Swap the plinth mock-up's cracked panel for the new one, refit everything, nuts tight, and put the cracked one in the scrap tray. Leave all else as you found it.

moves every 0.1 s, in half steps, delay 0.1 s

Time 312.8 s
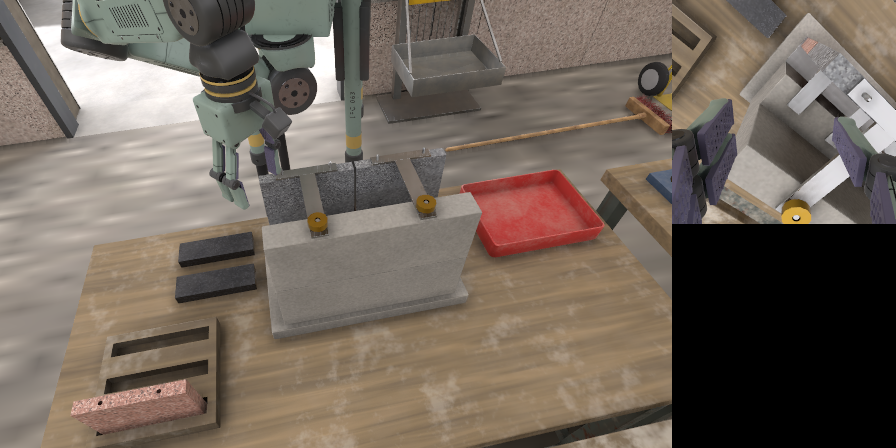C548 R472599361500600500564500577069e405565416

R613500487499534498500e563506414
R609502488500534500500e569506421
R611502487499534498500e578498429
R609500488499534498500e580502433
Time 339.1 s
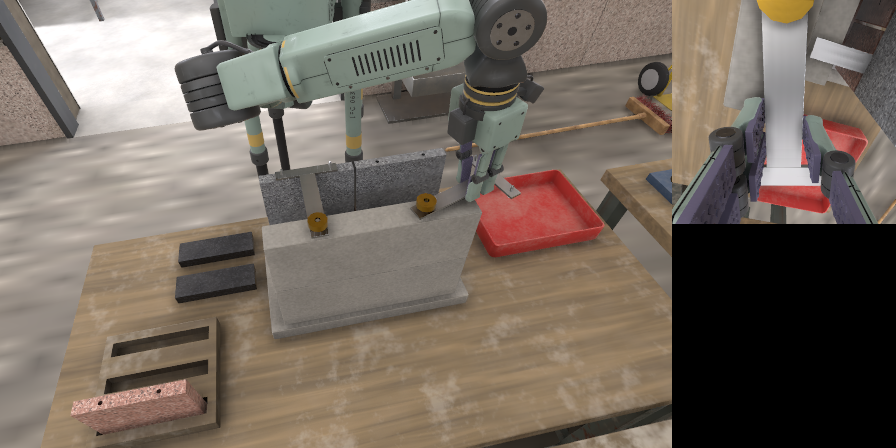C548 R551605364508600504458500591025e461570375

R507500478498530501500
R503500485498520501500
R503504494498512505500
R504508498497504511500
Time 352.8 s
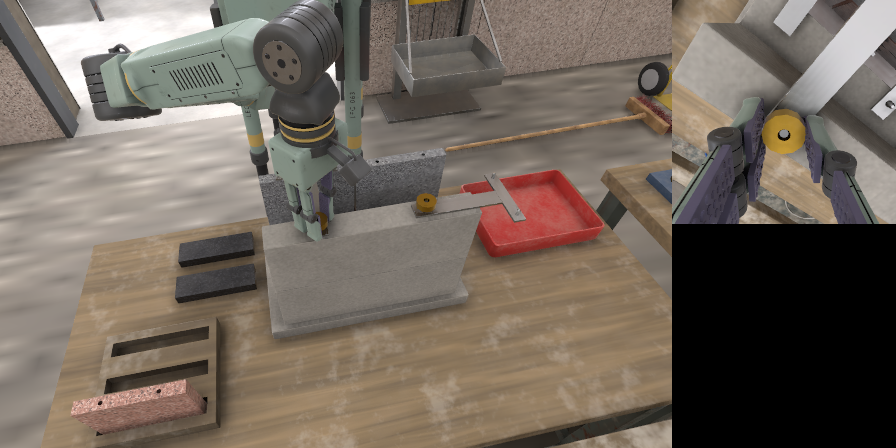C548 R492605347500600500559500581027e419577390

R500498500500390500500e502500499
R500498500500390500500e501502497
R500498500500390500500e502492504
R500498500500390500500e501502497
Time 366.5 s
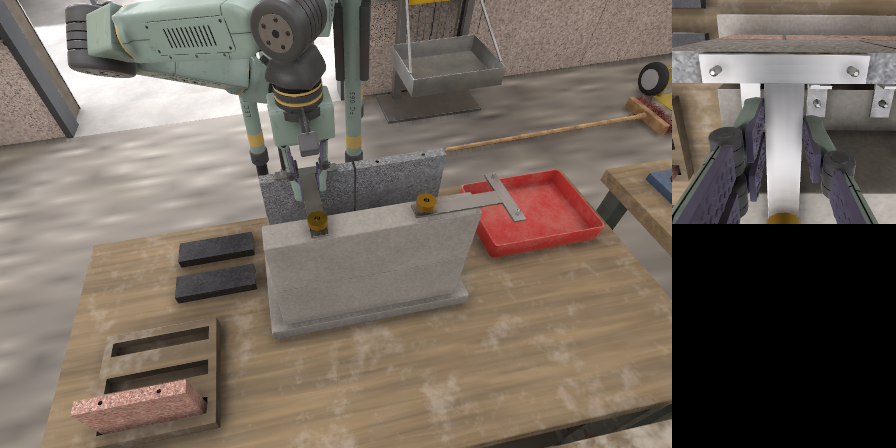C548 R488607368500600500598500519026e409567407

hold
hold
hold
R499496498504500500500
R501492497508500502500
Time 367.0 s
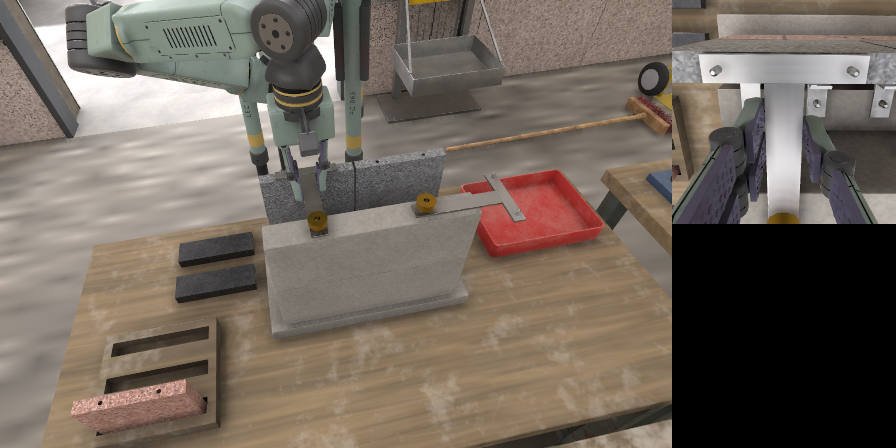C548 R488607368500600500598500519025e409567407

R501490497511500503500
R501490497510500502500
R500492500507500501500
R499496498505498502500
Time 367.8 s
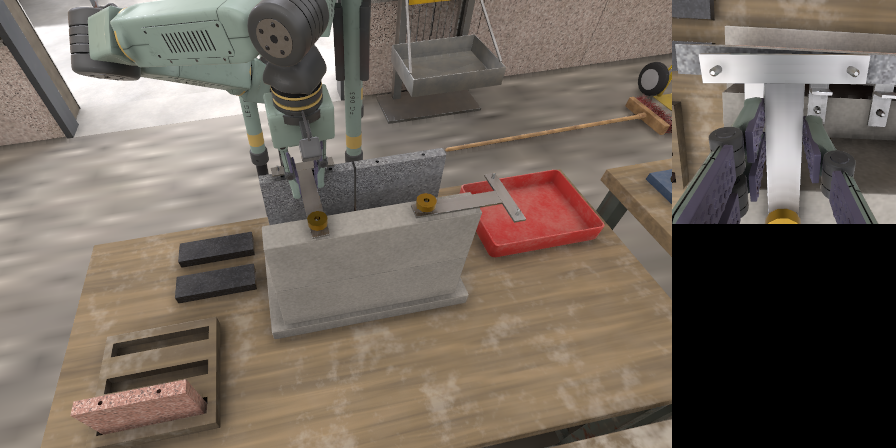C548 R487605367498600509597500525025e412567404

R476500488500460500500
R476498488501460502500
R476498485501460502500
R478498484500462500500e495510498
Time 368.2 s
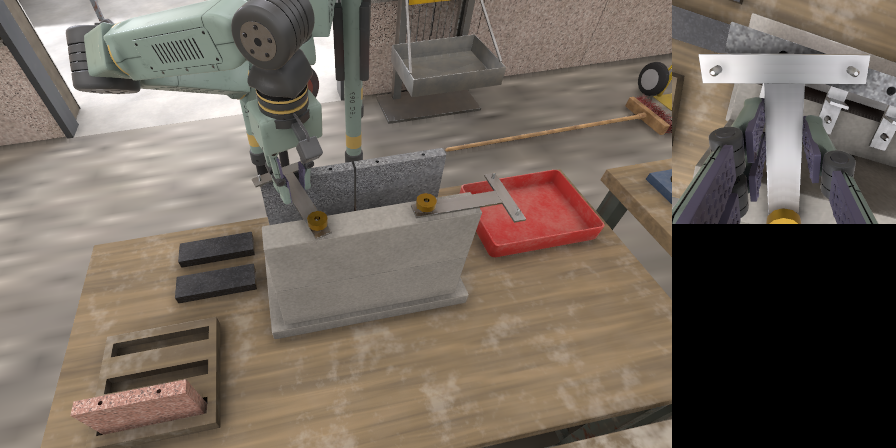C548 R482605365496600508586500550025e410573402

R479500482500462500500e496496509
R478498480498462501500e496500505
R480498479498460501500e496504502
R483500477500460500500e499492507
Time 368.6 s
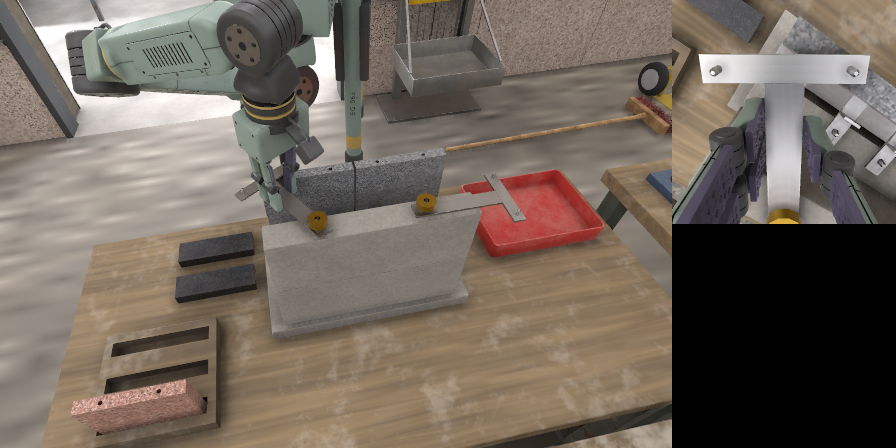C548 R477605362493600507569500572025e409574402

R484500479500462500500e500494504
R486498478500462500500e500504496
R487500475500462500500e501496502
R489500474500460500500e504490503
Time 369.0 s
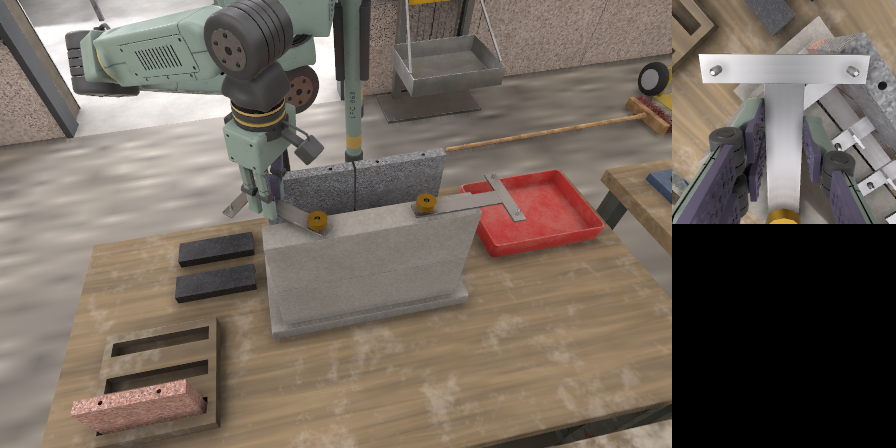C548 R474605357492600505546500589025e409574402

R490498473498460501500e504500495
R494498472498462501500e504512486
R496500471500460500500e505508488
R497498472500460500500e508490498
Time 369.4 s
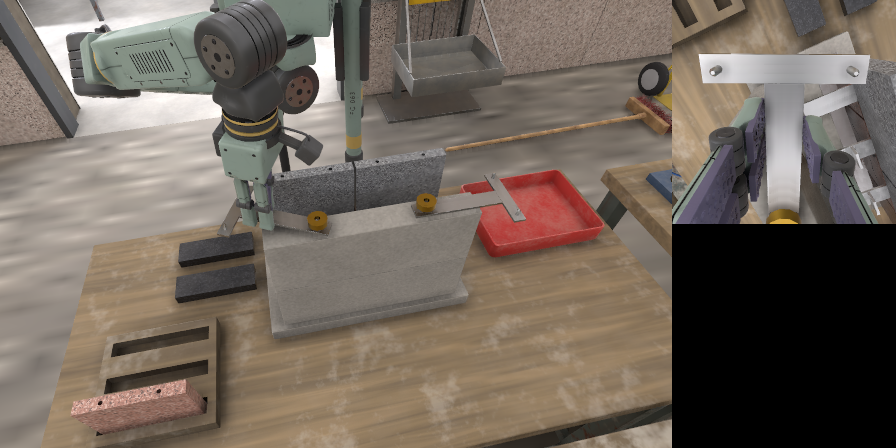C548 R472605351491600502519500598025e409574401

R499498473500462500500e508490498
R500498475500464500500e507502492
R502500478499470498500
R501500486499478498500
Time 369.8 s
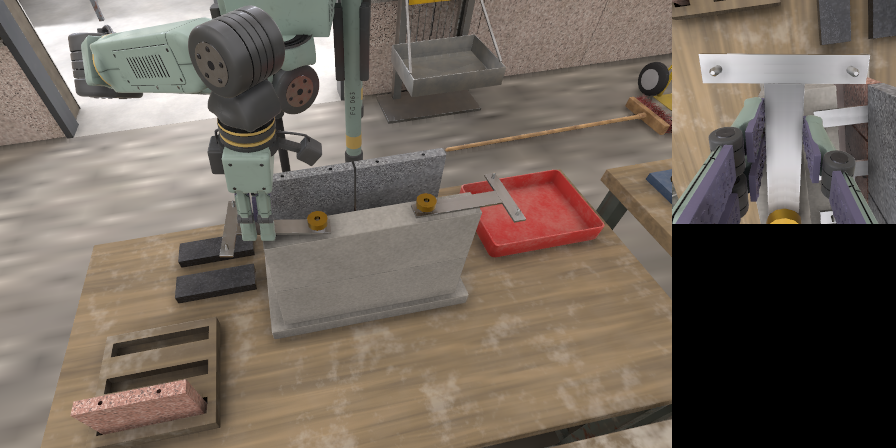C548 R472605346490600500491499600025e411574400

R500502491499488494500
R498506496502496490500
R497510499502500487500
R498510501502500487500
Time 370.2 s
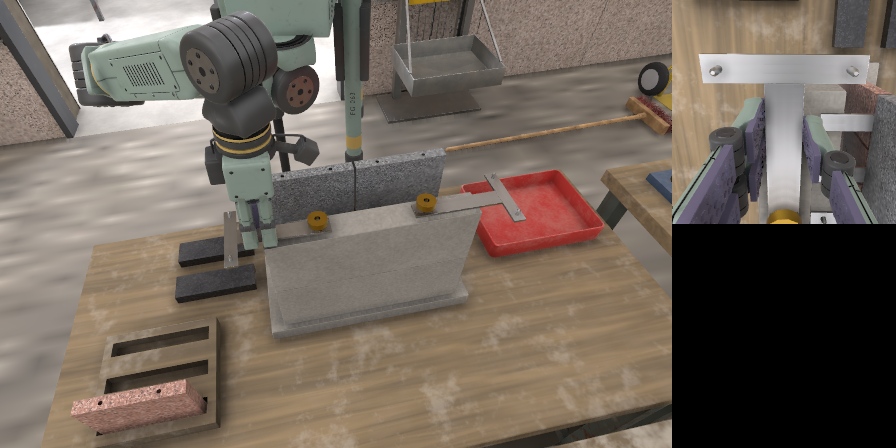C548 R472606343495600499481500598025e410577399

hold
hold
hold
R500500500500502500515
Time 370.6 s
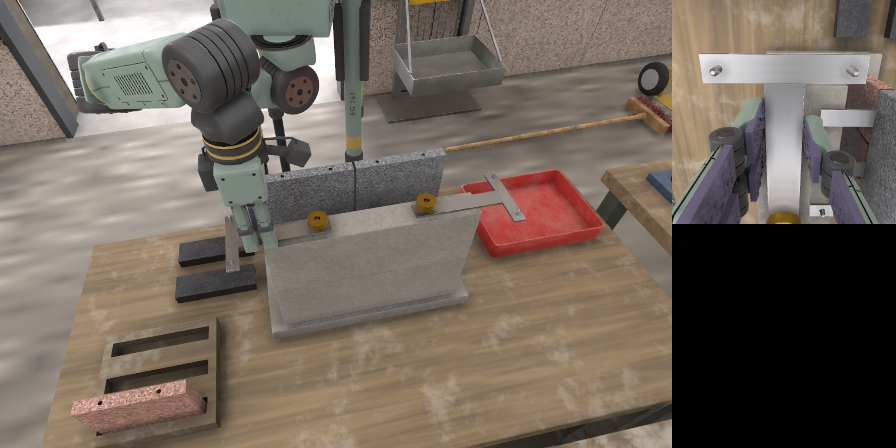C548 R471607343500600500481500598025e408579399

hold
R500500500500500500500
hold
hold
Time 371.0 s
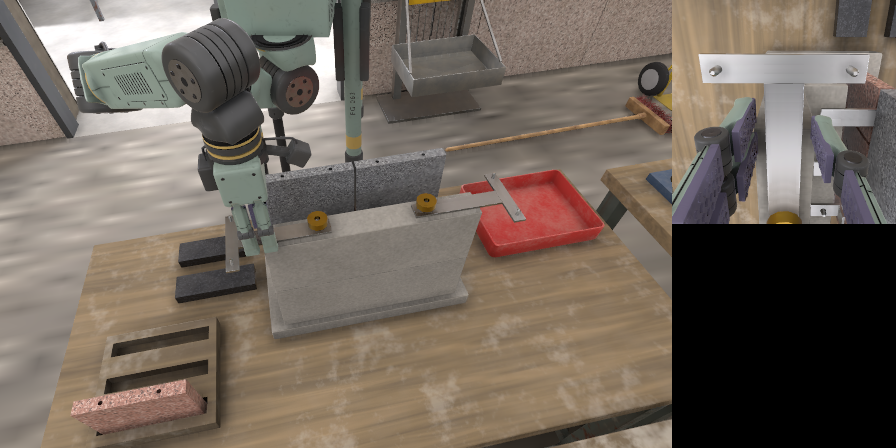C548 R471607343500600500481500598041e409579399

hold
R501490502
R500468504
R507462517
R518476538
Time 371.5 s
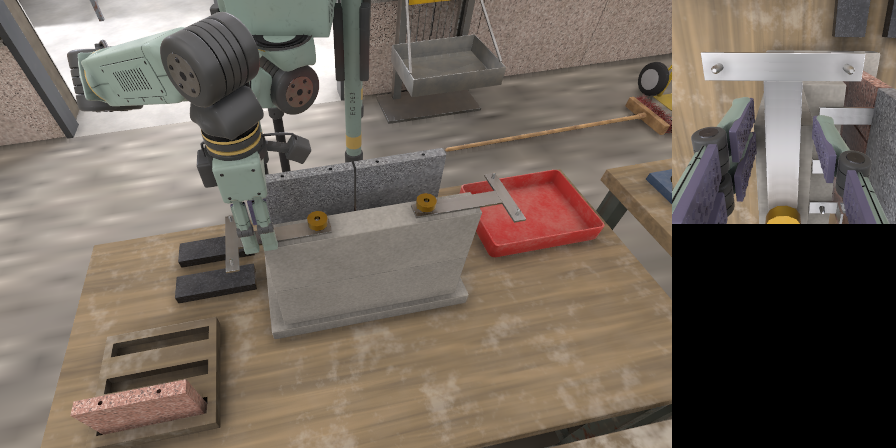C548 R471604344500600500481500598041e409578399

R529496564
R538506589
R544508604
R545508605
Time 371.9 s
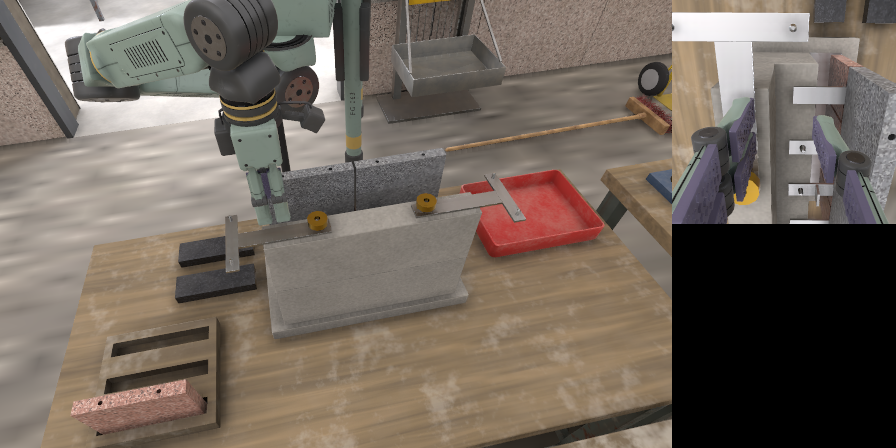C548 R477602356500600499481501598041e408576403

R543510597
R535508579
R524504553
R511502526
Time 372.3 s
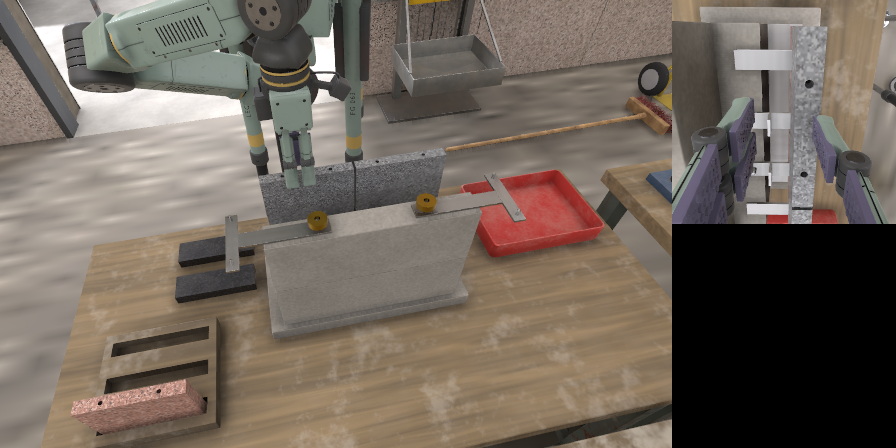C548 R485604375500600499481501598041e406573407

hold
hold
R502500499
R503510501
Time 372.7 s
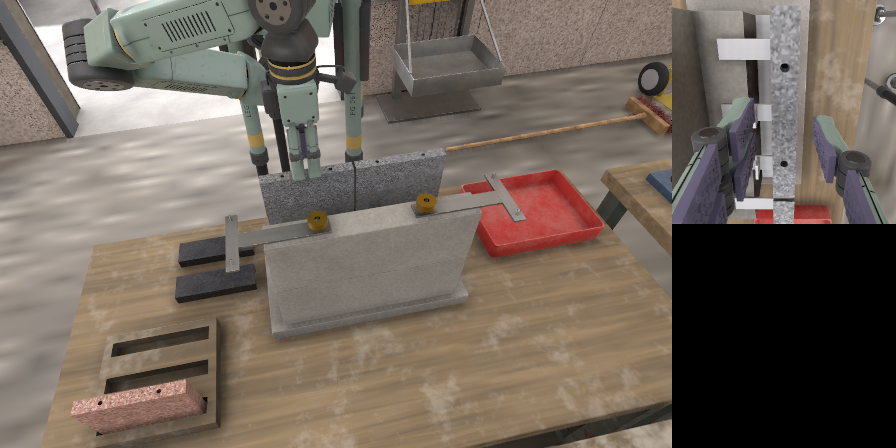C548 R486604379500600500481500598041e406573407

R500528500
R500542500
R500548500
R500548500
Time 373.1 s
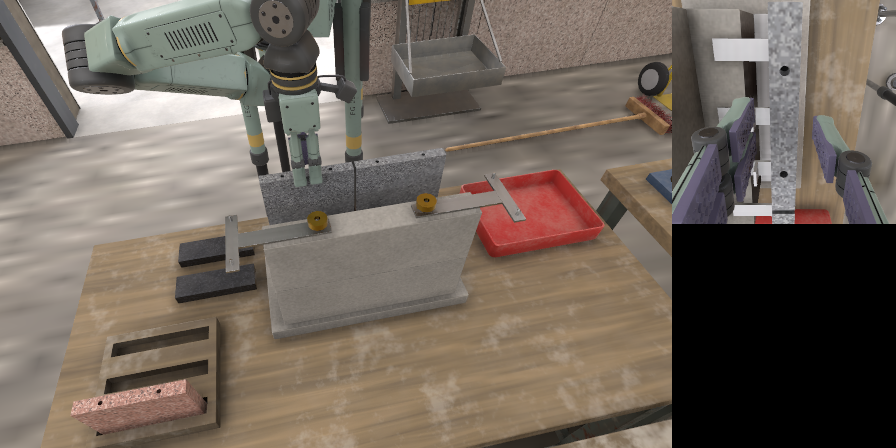C548 R486609379500600500481500598041e405575407

R500542500
R500530500
R500514500
hold
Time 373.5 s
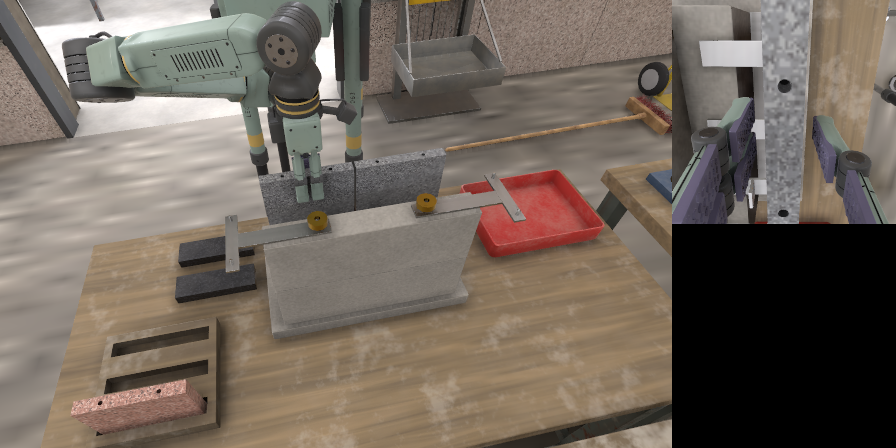C548 R486617379500600500481500598041e403579406

hold
R500498500500500500460
hold
R500500500
hold
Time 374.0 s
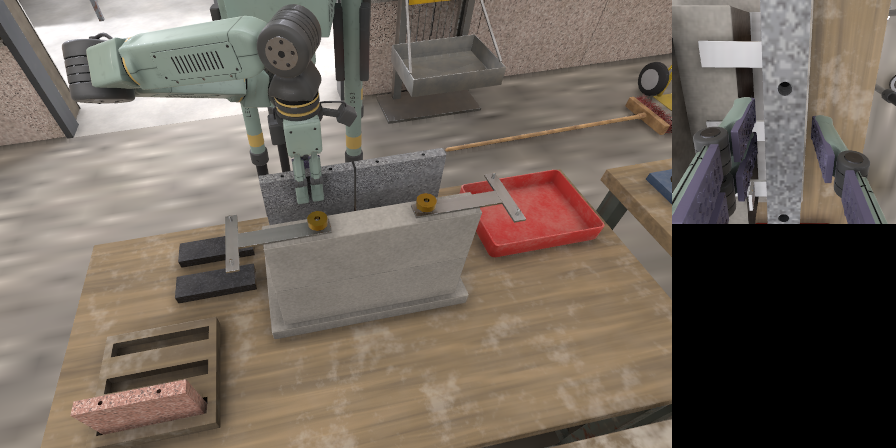C548 R486618379500600500481500598036e403579406

hold
hold
hold
hold
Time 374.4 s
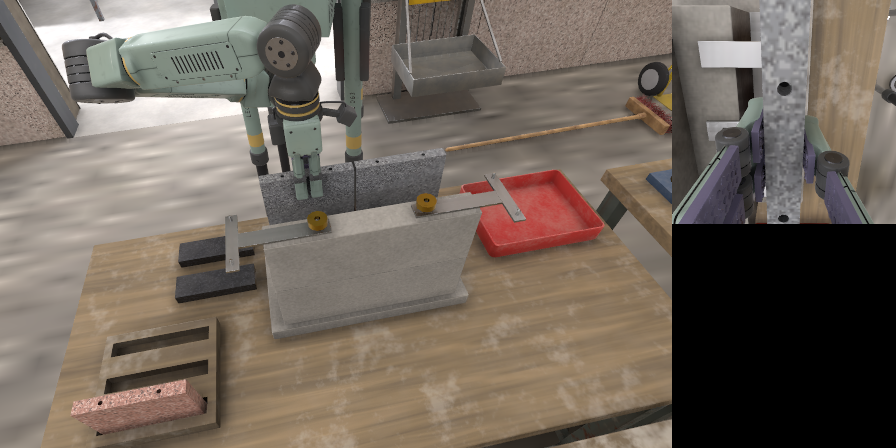C548 R486618379500600500481500598020e403579406

hold
hold
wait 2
R499480498
R495464498
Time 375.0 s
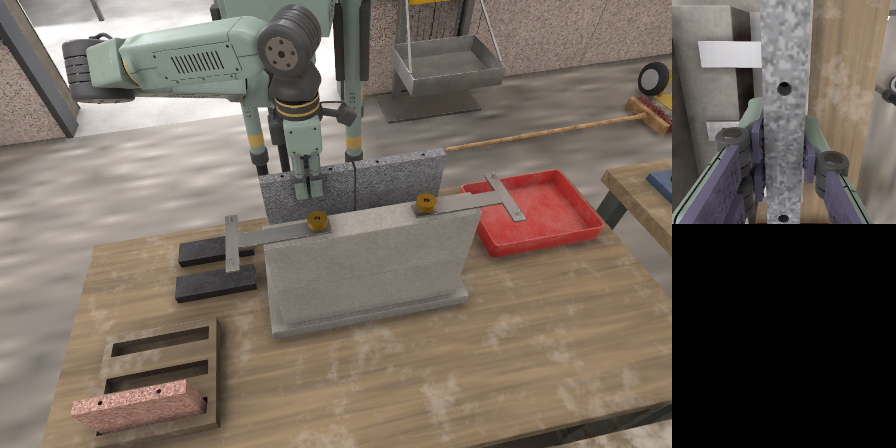C548 R486618379500600500481500598020e403579406

R478464496
R452472494
R423484487e460520548
R399492481e454506579
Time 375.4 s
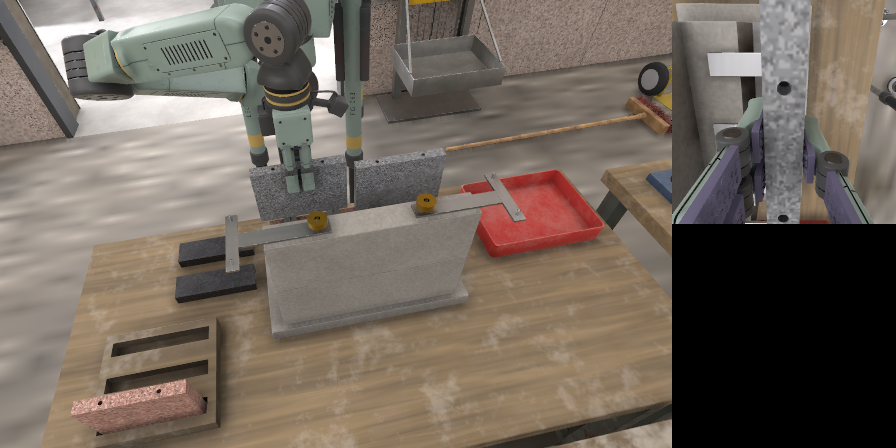C548 R482613378500600500481500598020e401579409

R388496480e455494599
R383494480e465492596
R386494481e473492587
R386494481e481494576
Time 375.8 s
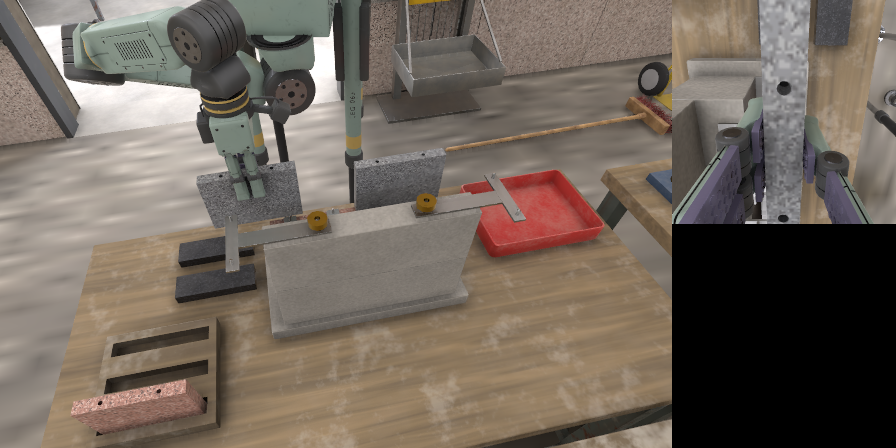C548 R460612373501600500481500598020e392580426

R387494479e485500562
R389494475e494490553
R395496460e499490528
R408498442e502498492
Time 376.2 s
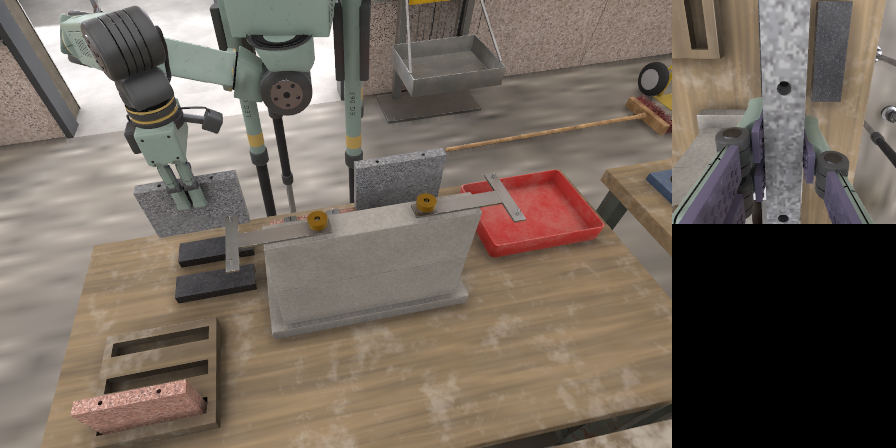C548 R436612369501600500481500598020e389580440

R431502417e507504453
R457504398e516502424
R480504386e526500407
R495506385e534496403
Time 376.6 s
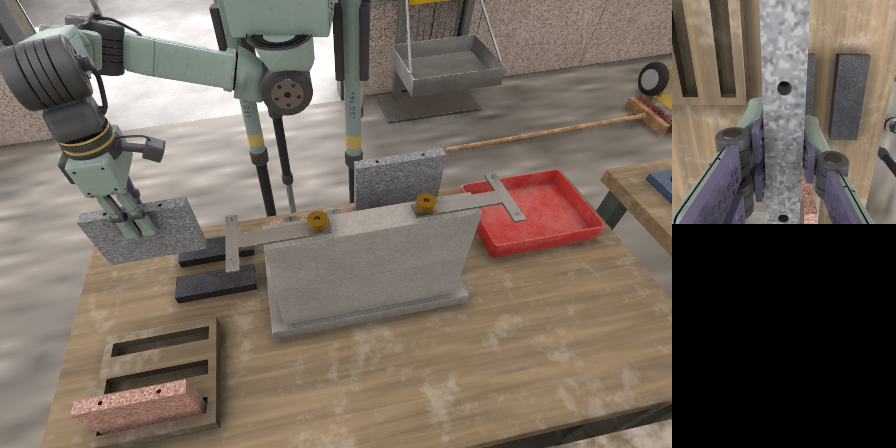C548 R421614353501600501481499598020e390581433

R502506379
R503506383
R504510392
R503520408
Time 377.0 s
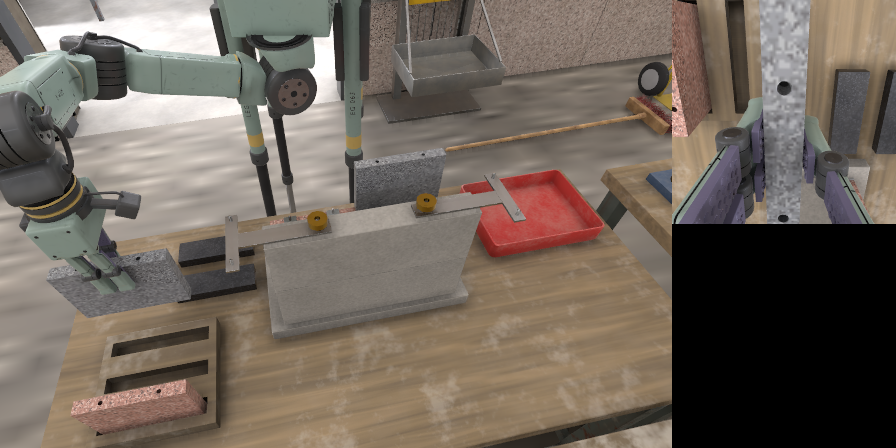C548 R419616330501600501481499598020e398581413

R504542439
R505564466
R504580486
R504584495
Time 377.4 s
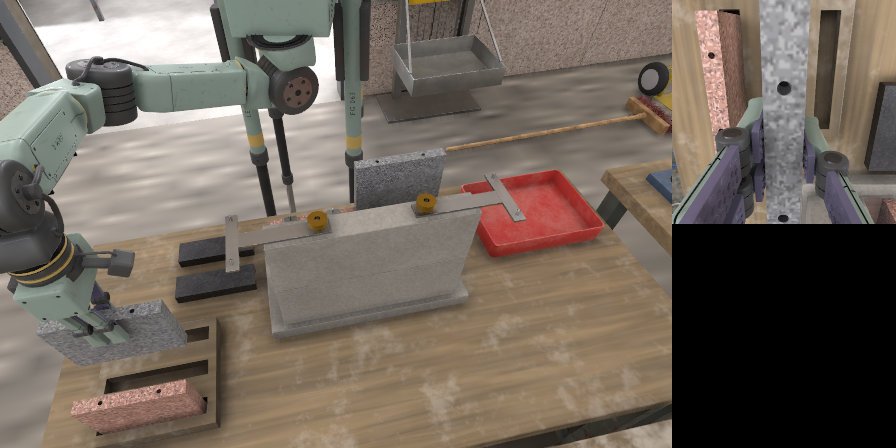C548 R419626316500600500481500598020e403586402

R504576500
R504560500
R503528501
hold
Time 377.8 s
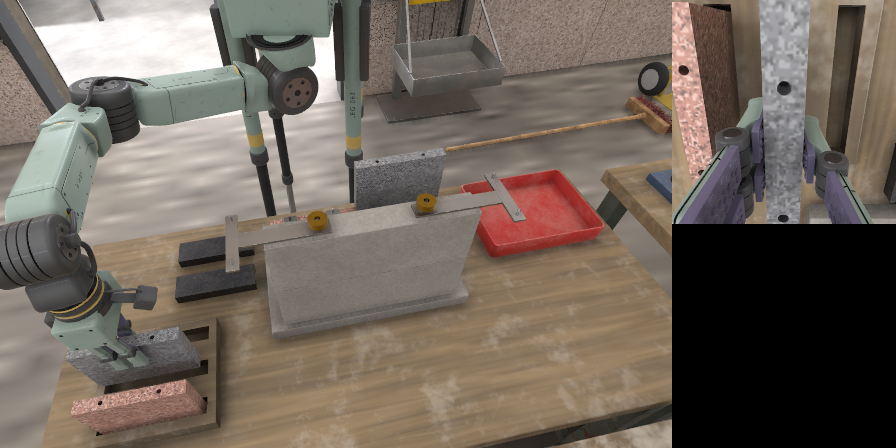C548 R420643315500600500481500598020e400594403

hold
hold
hold
hold
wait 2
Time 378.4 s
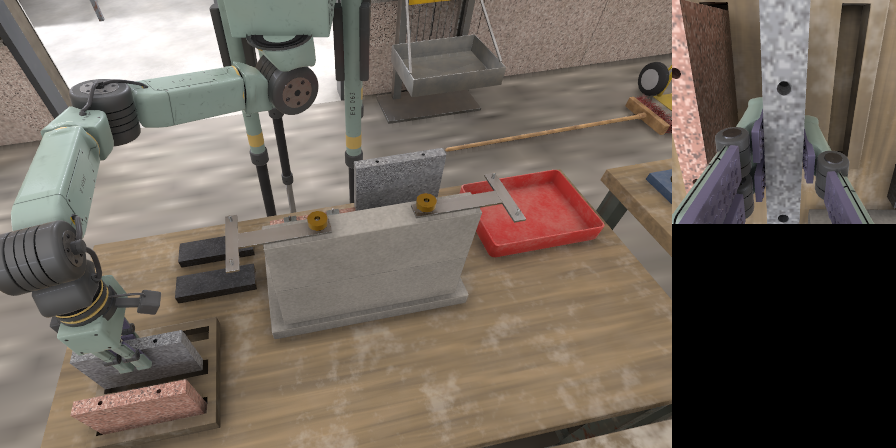C548 R420644315500600500481500598020e400595403

R501492502
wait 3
R500506500
R500516500
R501520502
R501516502
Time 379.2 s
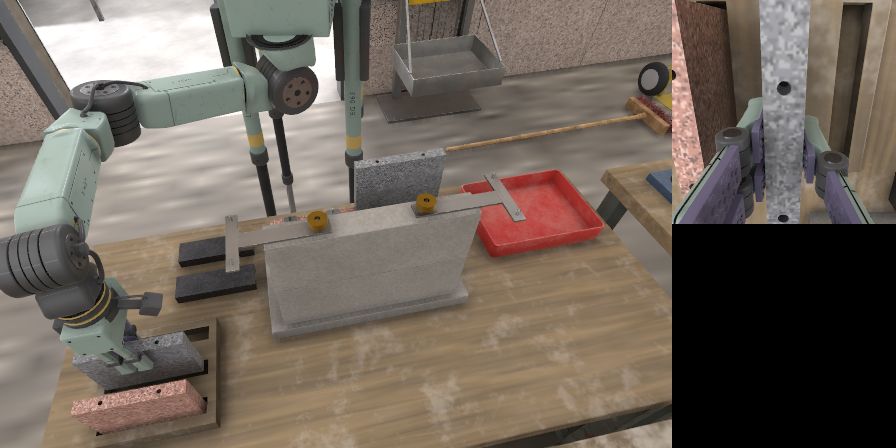C548 R420647315500600500481500598020e400596403

R500518500
R500520500
R500512500
hold
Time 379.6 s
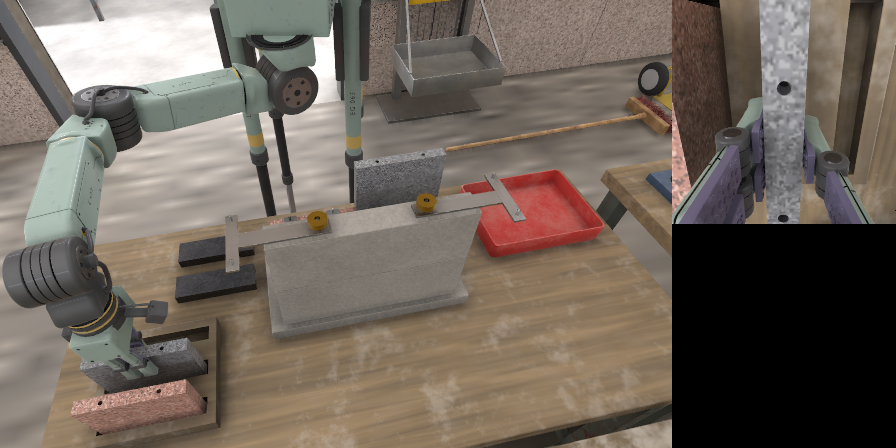C548 R420652315500600500481500598020e399598403

hold
R500502500500500500519
hold
hold
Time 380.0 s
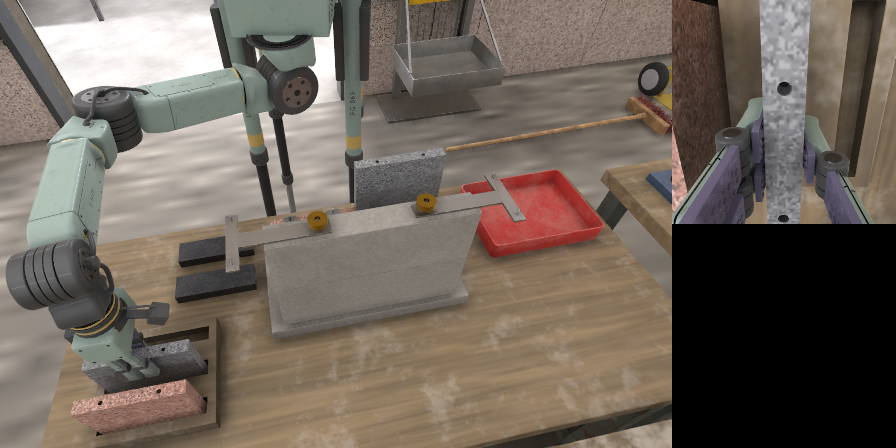C548 R420652315500600500481500598020e399599403

hold
hold
hold
R500484500
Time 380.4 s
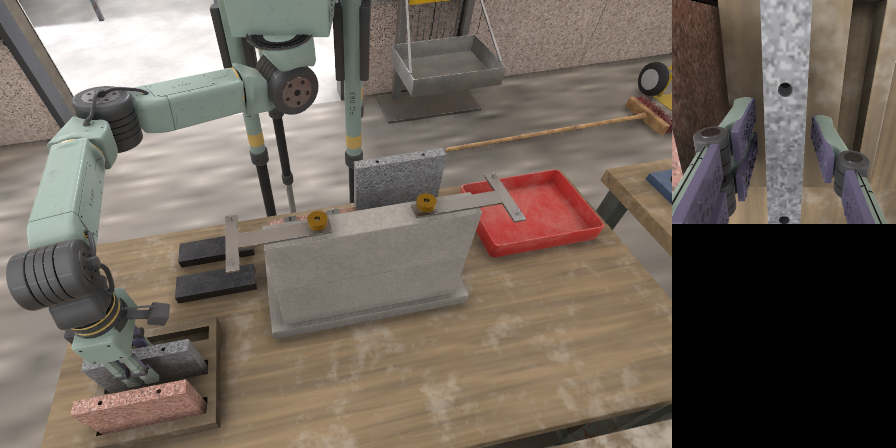C548 R420652315500600500481500598039e399599403

R500454500
R501420502
R500402504
R500400518
